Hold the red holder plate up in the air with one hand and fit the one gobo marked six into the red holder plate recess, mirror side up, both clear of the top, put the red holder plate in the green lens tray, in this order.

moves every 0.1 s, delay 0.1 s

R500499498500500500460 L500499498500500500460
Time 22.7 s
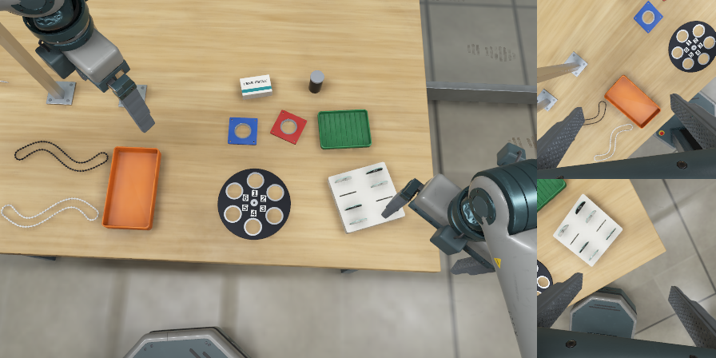C573 R564671279500600500575500434128e576619195 L440650331500600500575500434128e364564297

R497505502500503500460 L502500497499498500460
R493513508500507500460 L504501495498495500460
R486527517500513500460 L508503493496491500462
R480539526500518500460 L511505491493486499500
R474548532500522500472 L514507489491483499500
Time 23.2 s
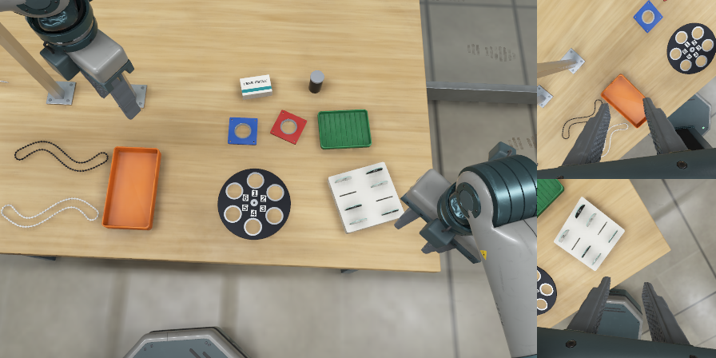C573 R563674281500600500571500429047e575621198 L441650330500600498578499437050e365563298

R472552535501525500500 L516509487490481499500
R471554536501526499500 L516509487490480499500
R472553535501526499500 L516508486490480499500
R475547531501523499500 L514507487492483499500
R479538525501518500500 L511505490494486499500e506509508
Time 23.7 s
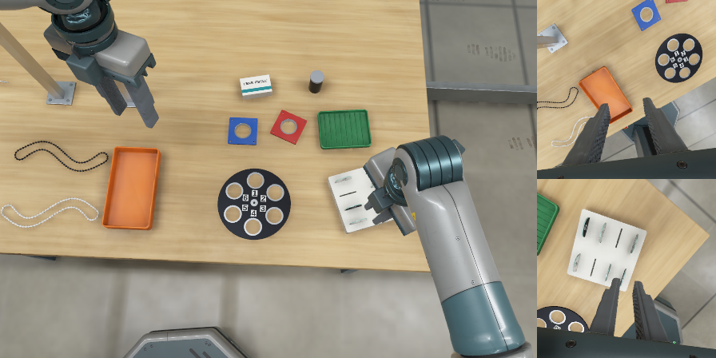C573 R551697296500600499541499409019e564631211 L448654326504599484592490462050e370564300

R486525516501512500500 L508503493496491499500
R492513508
hold
R500501500
R500500499 L500499497
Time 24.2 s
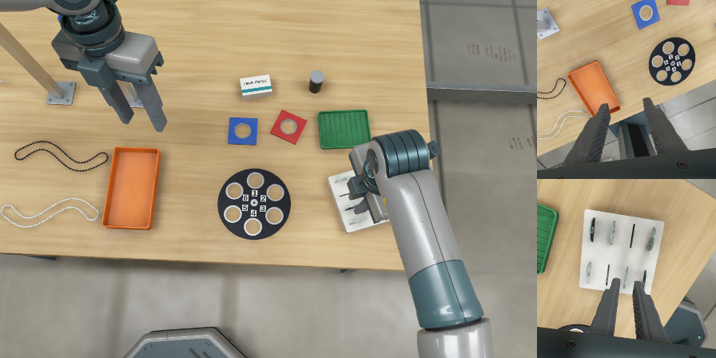C573 R547705302500600499528499404019e557637217 L450656324506598480595488472050e372566302

R500499499501500500500
hold
hold
R500499498
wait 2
R500499497 L500498498
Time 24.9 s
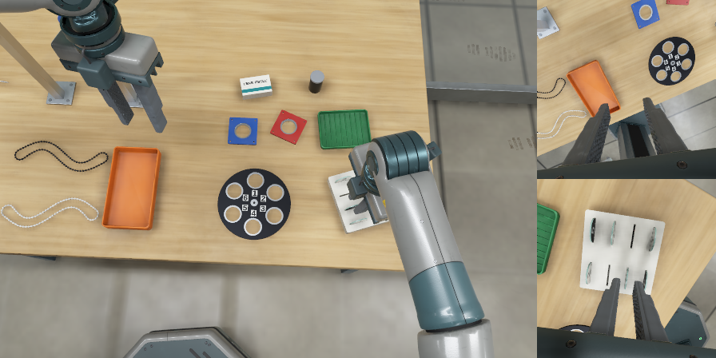C573 R547705302500600500528500404019e557637217 L450656324506598480595488472050e371566302

R500498497 L500497497
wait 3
R500499498 L500499498
hold
R500500498
R500504498
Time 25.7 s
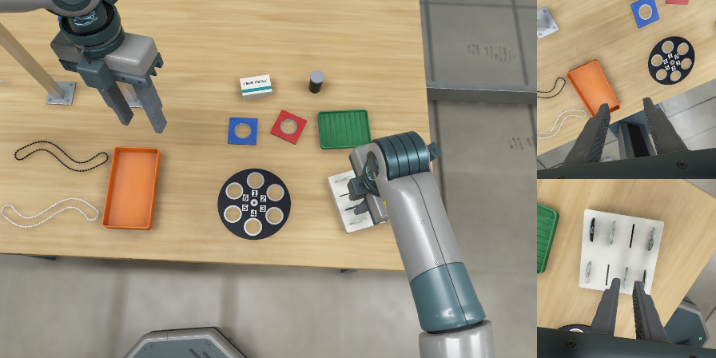C573 R547705302500600500528500404019e557637217 L450656324506598480595488472050e371566301

R500509499
R500514499
R500517500
R500517499
R500515499
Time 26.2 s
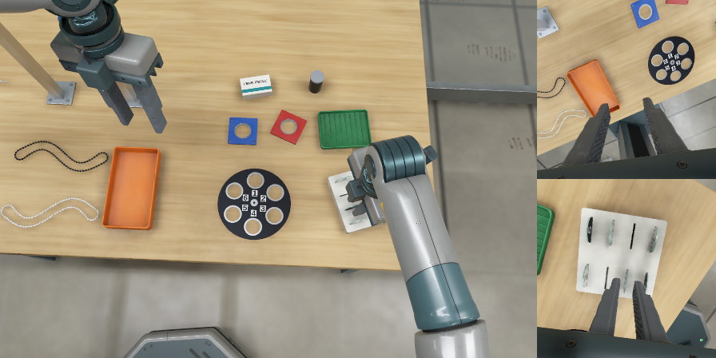C573 R547710302500600500528500404019e557639217 L450656324506598480595488472050e371566301

R500510499
hold
hold
hold
R500499498500501500497
hold
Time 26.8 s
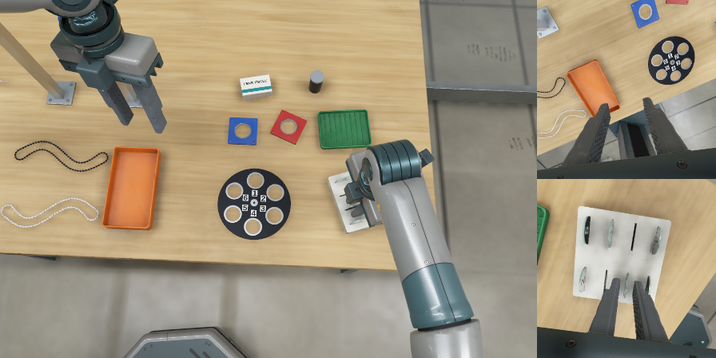C573 R547713302500600500528500404019e556641217 L450656324506598480595488472050e371566301

R500499498500500500497
R500499499500500500497
R500498499500500500497
R500498499500500500497
R500498498500500500497
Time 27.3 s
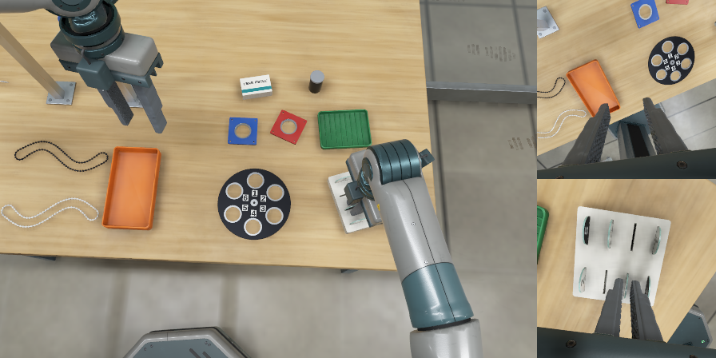C573 R547713302500600500528500404012e556641217 L450656324506598480595488472050e371566301

hold
R500499498500500500497
hold
R500499498500500500497
hold
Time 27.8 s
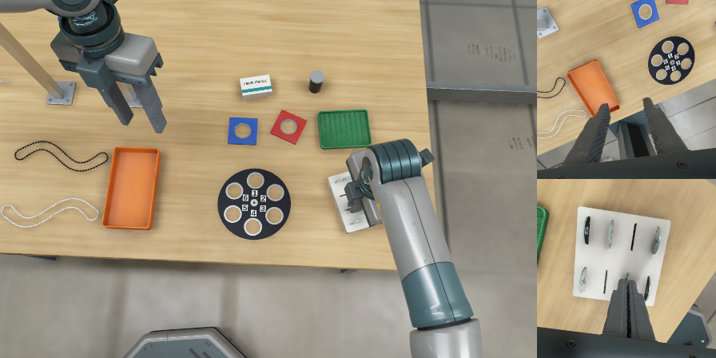C573 R547713302500600500528500404001e556641217 L450656324506598480595488472050e371566301

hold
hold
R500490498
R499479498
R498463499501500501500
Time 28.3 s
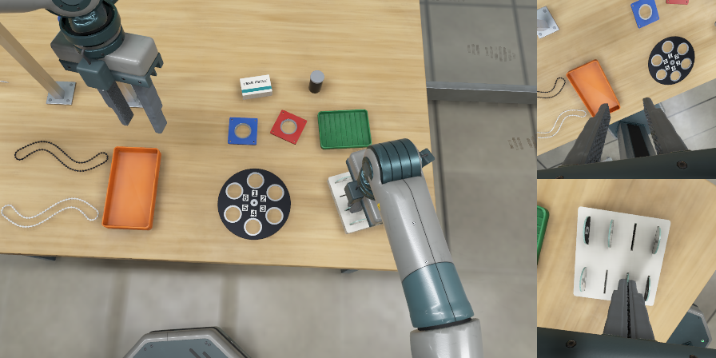C573 R547712302500600500528500404001e556641217 L450656324506598480595488472050e371566301

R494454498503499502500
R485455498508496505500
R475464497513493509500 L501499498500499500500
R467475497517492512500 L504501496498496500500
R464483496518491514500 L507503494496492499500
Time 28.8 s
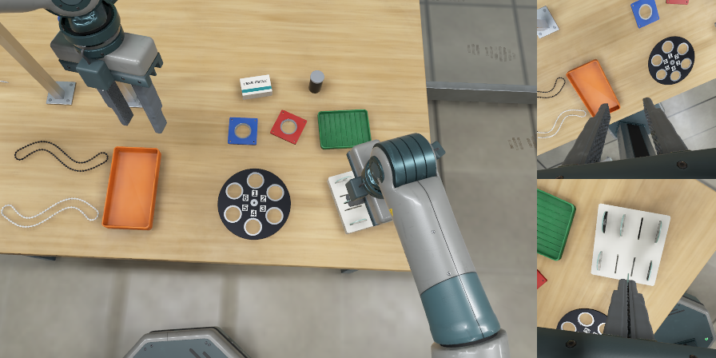C573 R542697302494599509532510406001e561635213 L450656324507598480595488472050e371566302

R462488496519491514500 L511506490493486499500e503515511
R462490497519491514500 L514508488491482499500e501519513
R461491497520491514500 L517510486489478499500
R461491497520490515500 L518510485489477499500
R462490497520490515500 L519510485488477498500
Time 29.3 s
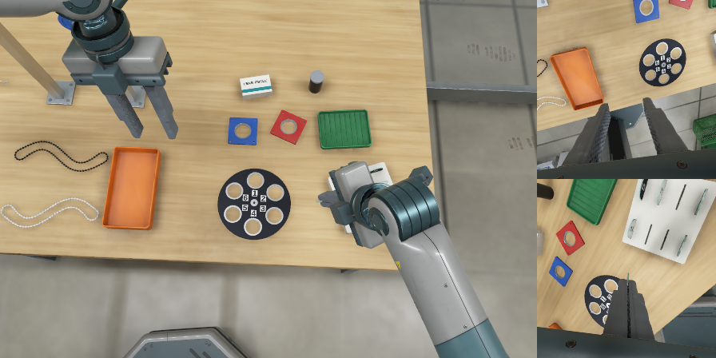C573 R528693302476593530538537415001e571642201 L454658320512595473599485491050e371570304

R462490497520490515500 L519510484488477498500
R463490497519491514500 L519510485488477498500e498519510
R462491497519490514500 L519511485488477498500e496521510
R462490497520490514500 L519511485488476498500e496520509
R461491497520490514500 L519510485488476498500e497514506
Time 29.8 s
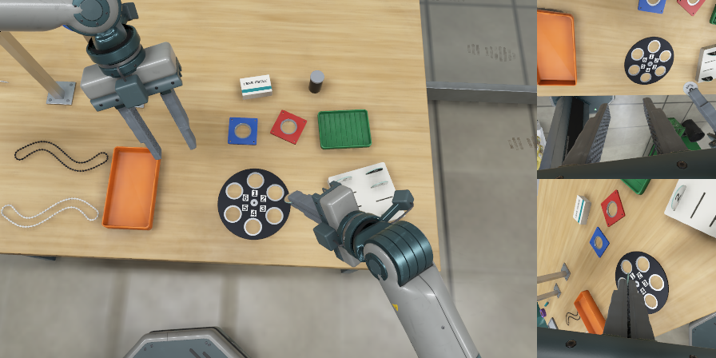C573 R513689301455575548538565434001e574656191 L462663315524590463596485525050e371575307

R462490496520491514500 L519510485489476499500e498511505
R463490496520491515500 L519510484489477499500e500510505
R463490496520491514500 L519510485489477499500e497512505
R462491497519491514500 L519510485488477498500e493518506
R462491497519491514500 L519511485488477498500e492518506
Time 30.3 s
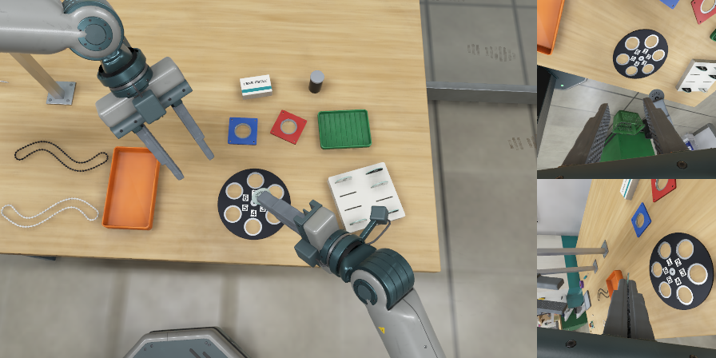C573 R498686300436551558531586459001e571672184 L470667309538583459582490556050e369580309

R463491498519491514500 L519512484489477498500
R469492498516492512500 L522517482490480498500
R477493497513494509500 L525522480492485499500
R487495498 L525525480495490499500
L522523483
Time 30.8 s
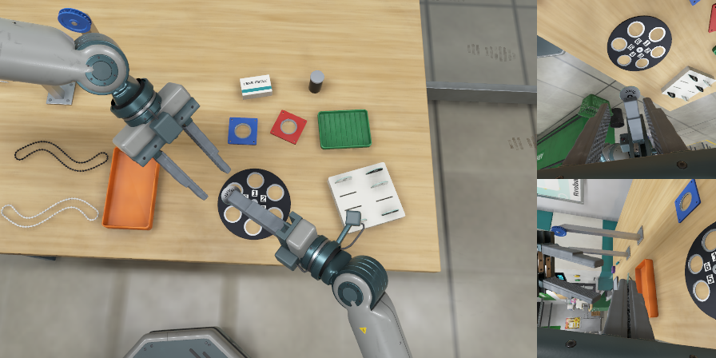C573 R485683300423525558519597484001e561688182 L478674303551576460562499578050e369585311

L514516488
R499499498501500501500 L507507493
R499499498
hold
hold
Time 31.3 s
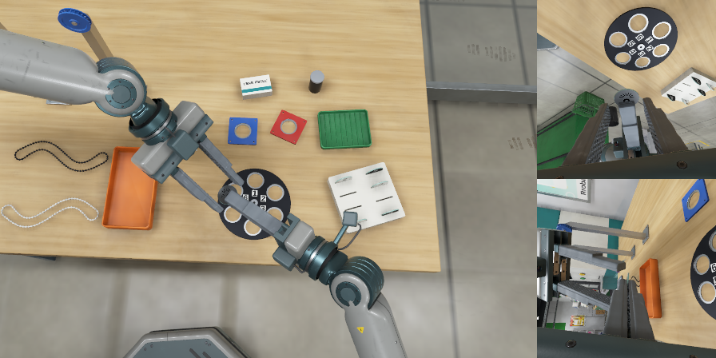C573 R483683300421521558516598487001e559690181 L483680299553575461559500581050e375586313

hold
L502501499500501500493
L502502499
L502503499
L502503499
L502502498
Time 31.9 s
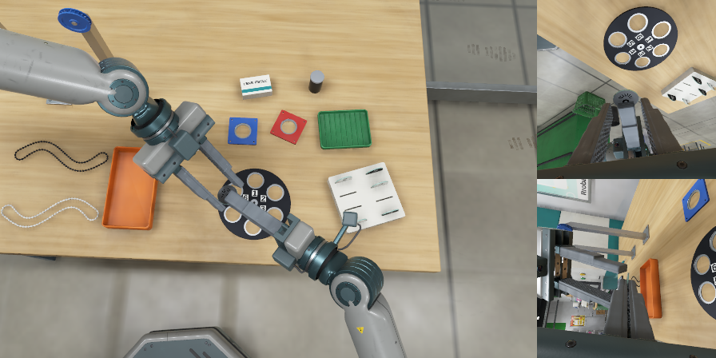C573 R483683300421521558516598488001e559690181 L484681299553575461559500580043e375587314

L501501498
hold
hold
hold
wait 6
L500499498501500500497
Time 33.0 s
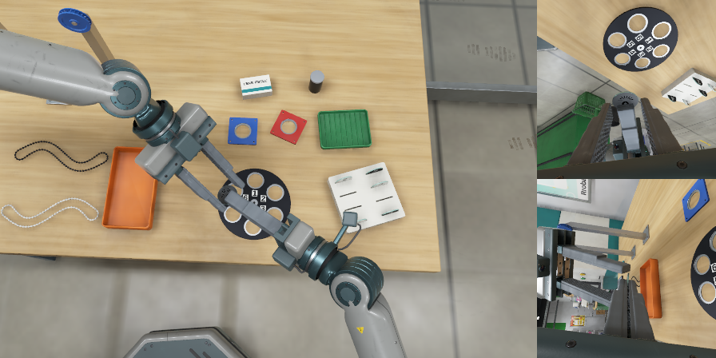C573 R483683300421521558516598488001e559690181 L484682299553575461559500580043e376587314

L500499498501500500496
hold
L500500499500500500497
hold
hold
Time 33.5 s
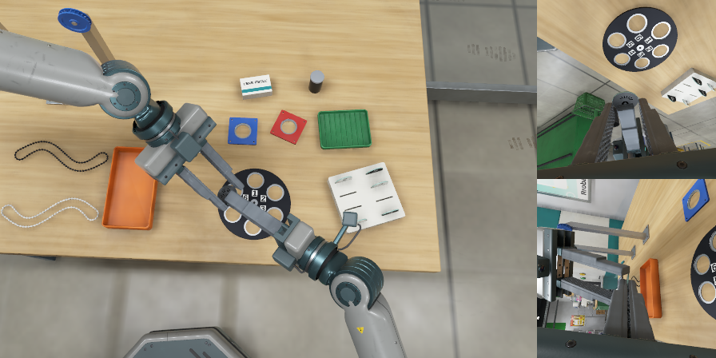C573 R483683300421521558516598487001e559690181 L484682299553575461559500580037e376587314

hold
L500499498
hold
hold
R500498498500500500525
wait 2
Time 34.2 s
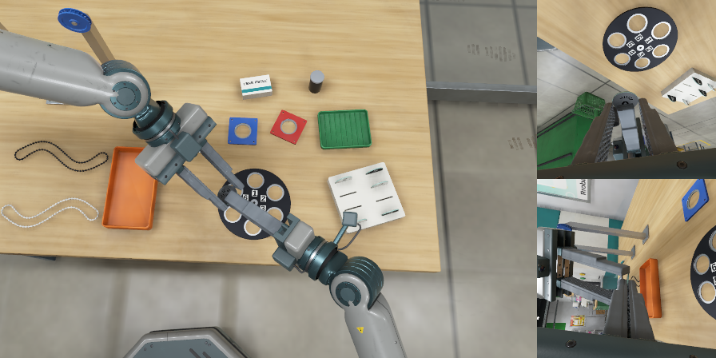C573 R483683300421521558516598487015e559690181 L484682299553575461559500580037e376587314

hold
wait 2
R508497492
R518495487500500499500
R528494484500500496500
R533495488499501493500 L499498499
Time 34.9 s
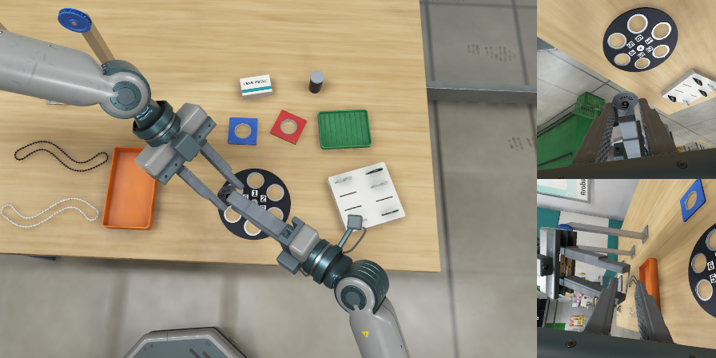C573 R486682298422521558517598487026e561690180 L484682299553575461559500580037e376587314

R529500501498502487500 L492497502502503502500
R521505515497503482540 L482496507503507503500
R515509526496504478540 L471494512505511504500
R512511531495504476540 L462494516506515505500
R512511533495505475521 L457492518506516506500
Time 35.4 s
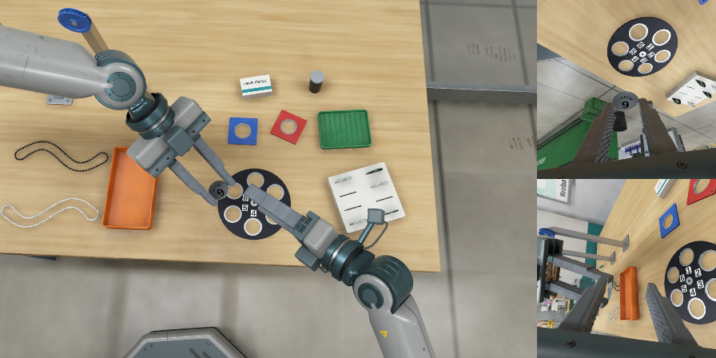C573 R495683300428536559533593484059e567680181 L480681301549577460564499577037e374587313

R512511532496505475500 L456492519507517507500
R512511532496505475500 L456491519507518507500
R512511532496505475500 L457492518507518507500
R512511532496505475500 L461493516506515506500
R512511532496505475500 L469494512505512505500
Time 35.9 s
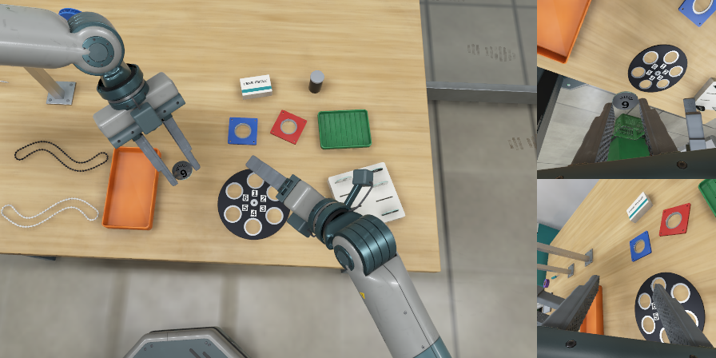C573 R500689315450563560563574475080e567665196 L462678310532585458581499558037e368585311

R512511532496505476500 L480496507503508503500
R512511532495505476500 L490497503
R512512532495505475500
R512511532496505475500
R512511532496505475500
